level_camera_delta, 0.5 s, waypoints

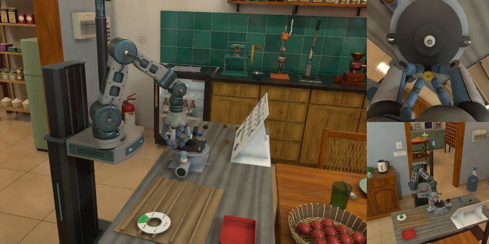R -18 588 1340, 0 100 0, -21 0 -98, 32, tips 0 -25 157, 25 0 157, 0 25 156, -25 0 157. Base. Camera 705, 1 34 94, 100 -3 0

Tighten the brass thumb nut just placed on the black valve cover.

R500500500500362500507t500497501i503500501m500503501r496500501 B500500500
